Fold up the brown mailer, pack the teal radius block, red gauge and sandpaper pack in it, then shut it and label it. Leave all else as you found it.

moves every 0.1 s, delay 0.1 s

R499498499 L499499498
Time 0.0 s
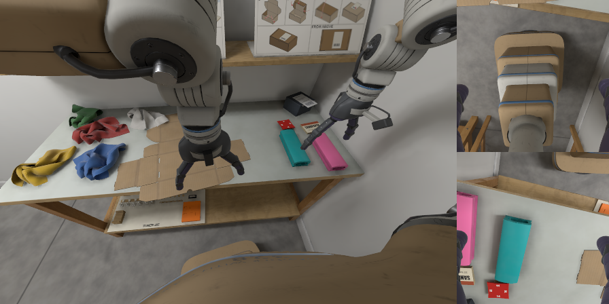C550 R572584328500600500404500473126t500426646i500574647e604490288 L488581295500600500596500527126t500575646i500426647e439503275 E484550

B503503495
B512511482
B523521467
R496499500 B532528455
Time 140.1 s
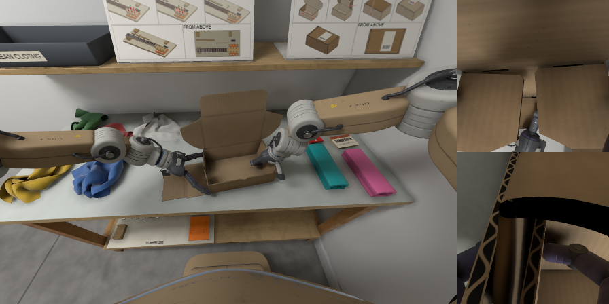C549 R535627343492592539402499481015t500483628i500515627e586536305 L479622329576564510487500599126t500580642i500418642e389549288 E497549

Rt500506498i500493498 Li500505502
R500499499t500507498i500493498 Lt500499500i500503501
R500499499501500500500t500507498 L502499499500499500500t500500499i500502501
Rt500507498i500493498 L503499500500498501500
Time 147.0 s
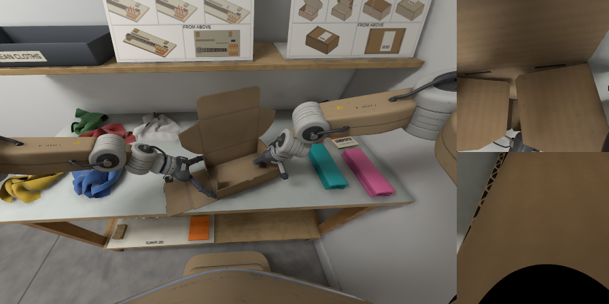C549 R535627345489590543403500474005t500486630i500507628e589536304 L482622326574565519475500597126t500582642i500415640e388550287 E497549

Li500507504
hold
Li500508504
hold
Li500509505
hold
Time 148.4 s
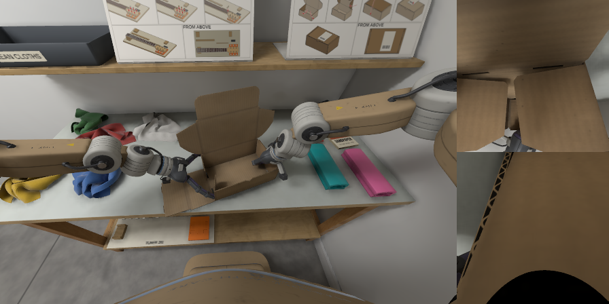C549 R534627344488590542404500474005t500488630i500509628e589536304 L480622326574564522472499596126t500598629i500413639e385550285 E497549

L503500488499496500500i500477482
L503499488499497500500i500477481
L503500487499497500500i500477480
L504500489499498500500i500478479
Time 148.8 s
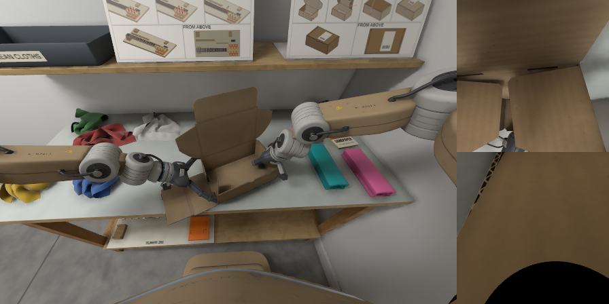C549 R534627344488590542404500473006t500488630i500510628e589536304 L481622323571564528463499593126t500598629i500407636e384552284 E497549

L506499497i500498497
Ri500484491 L508499501i500505504
Rt500512492i500483491 L508499502i500507506
Rt500513491i500482489 L507499502
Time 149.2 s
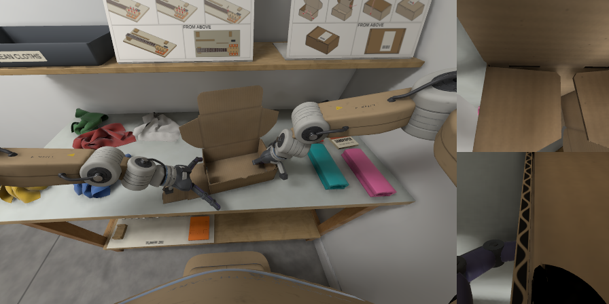C549 R535627345489590542403500474004t500488630i500509629e589536304 L484622321571564529461500592126t500598629i500395627e385553285 E497549

L507499502i500500499
L506499501i500498498
L504498500
Lt500497502i500497496
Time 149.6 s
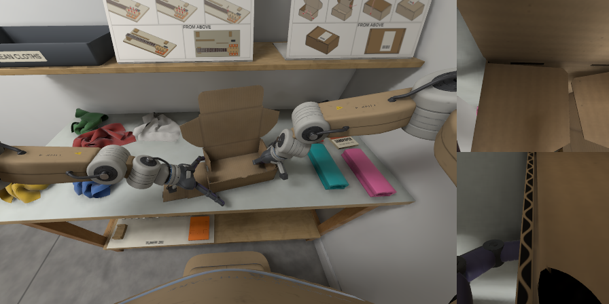C549 R535627345489590542403500475004t500488630i500508629e589536304 L486622322570565530461500592126t500601627i500402633e388553286 E497549

Lt500497503i500497496
Lt500500501i500509504
hold
Lt500500499
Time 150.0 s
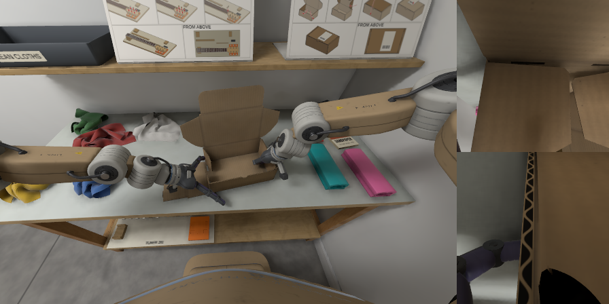C549 R535627345489590542403500475004t500488630i500508629e589536304 L486622322570565530461500592126t500601627i500404635e388553286 E497549

Li500504501
Lt500498501i500507504
Lt500493505i500517508
Lt500487509i500529510
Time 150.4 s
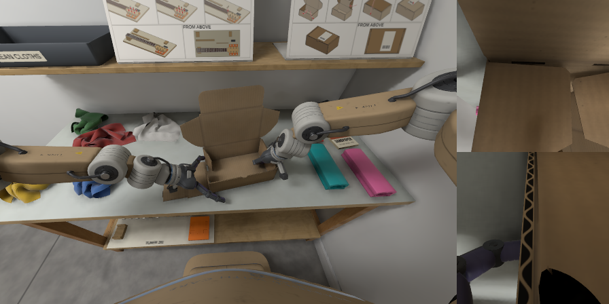C549 R535627345489590542403500475004t500488630i500508629e589536304 L486622322570564530461500592126t500601626i500414639e388553286 E497549

Lt500481512i500536509
Lt500484510i500526505
Lt500491508i500479494
Lt500483514i500470491
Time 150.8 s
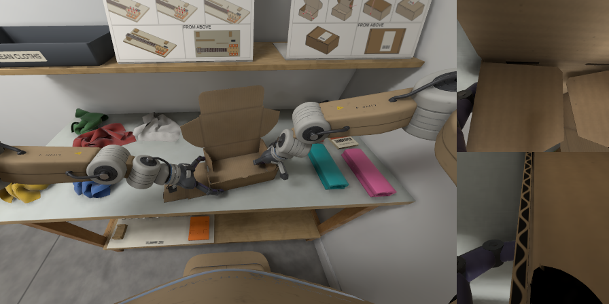C549 R536627345489590542403500475004t500488630i500508629e589536304 L486622323570564531460500592126t500596630i500445649e387553286 E497549

L503499498t500479515i500472490
Lt500476515i500491496
Lt500474514
Lt500474513i500502501
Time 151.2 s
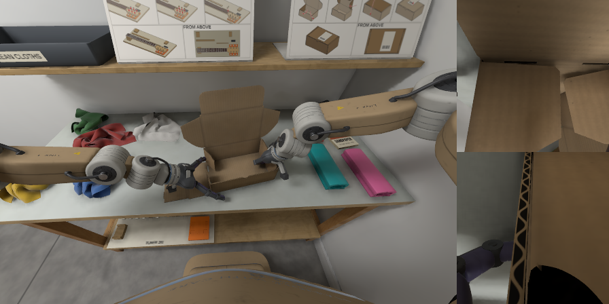C549 R536627345489590542403500475004t500487630i500508629e589536304 L485622323570564532459499591126t500593636i500416641e387553286 E497549

L505500496t500474511
Lt500476510
L506500496t500476509
Lt500476509
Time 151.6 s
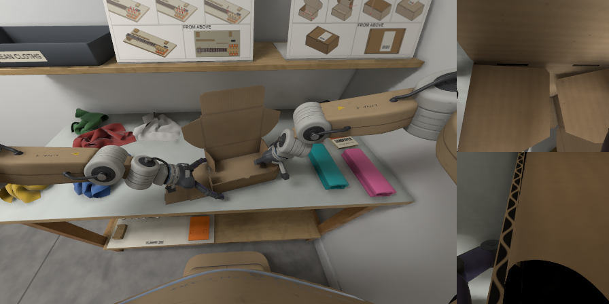C549 R536627345489590542403500475004t500486630i500507629e589536304 L485622323569564533458499591126t500585641i500418642e387553286 E497549

hold
Lt500476508
Lt500475508
Ri500485490
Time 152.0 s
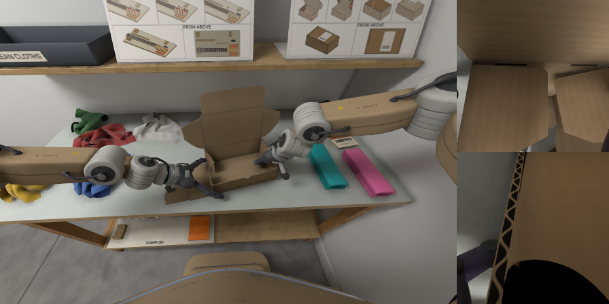C549 R536627345489590542403501475004t500486630i500506629e590536304 L484622324569564533457499590126t500584641i500418642e387553285 E497549

hold
hold
L504500495t500492501i500488492
L500499493t500502495i500480487
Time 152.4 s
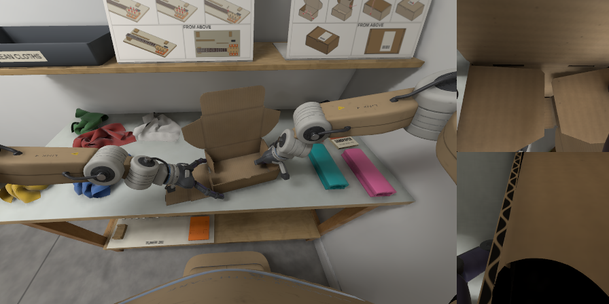C549 R536627345489590542403501475004t500485630i500506629e590536304 L484622324569564534457499590126t500582642i500417642e387553285 E497549

L497499493t500508491
L495498495t500510491
L492498497t500510492
L491498497500502500500t500510494
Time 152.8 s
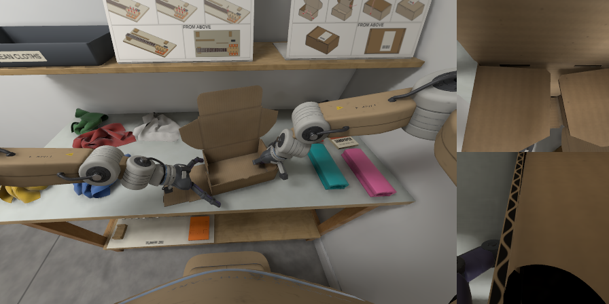C549 R535627345489590542403500474004t500487630i500507629e589536304 L482621321570564530461500592126t500592631i500398629e385553284 E497549

L493499500500503500500t500508496
L495499504500504500500
Rt500513492i500485491 L498499506500504500500
Rt500509495i500491495 L498499506500504500500
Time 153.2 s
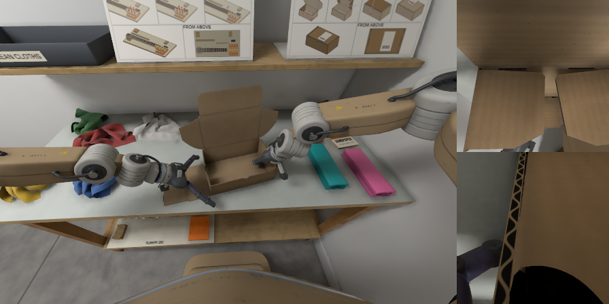C549 R535627345489590542403500474004t500487630i500508629e589536304 L480621322572564527465500594126t500601626i500398629e383552283 E497549

Rt500507496i500494497 L498499506500504500500
L497499506500504500500
Ri500493496 L498499506500504500500e505495505
L498499505500503500500
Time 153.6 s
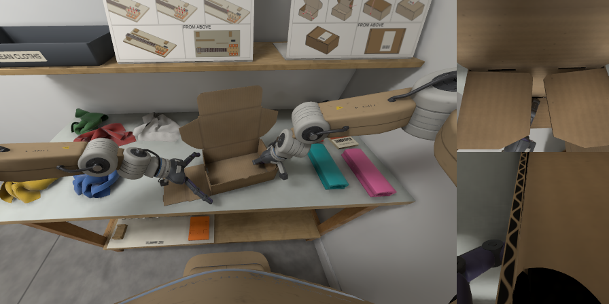C549 R535627345489590542403500474004t500487630i500508629e589536304 L479622325573564523470500595126t500601626i500398629e384551283 E497549

L499499503500502500500
hold
L500498499
hold
L501499499
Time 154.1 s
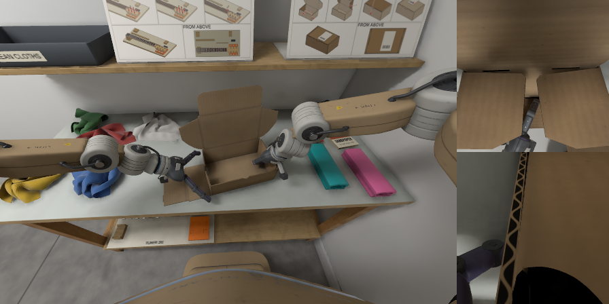C549 R535627345489590542403500474004t500487630i500508629e589536304 L478621326574564521473500596126t500601626i500398629e385550284 E497549

L506500500
L511500502
L513500503
L512500502
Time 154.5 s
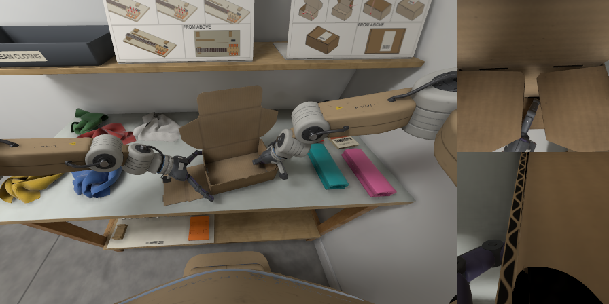C549 R535627345489590542403500474004t500487630i500508629e589536304 L481622327574564521473500596126t500601626i500398629e386550286 E497549

L508499500
hold
hold
Lt500494506i500507504
Lt500488511i500513508
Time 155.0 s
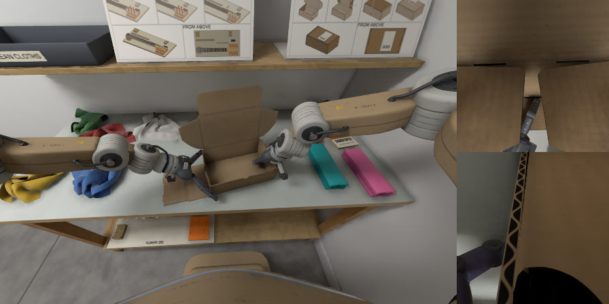C549 R535627345489590542403500474004t500487630i500508629e589536304 L484622328574564521473500596126t500601626i500398629e389551287 E497549

Lt500488510i500512508
Lt500487510i500512508
L500499499t500495503i500503502
Ri500492495 Lt500496502i500505502
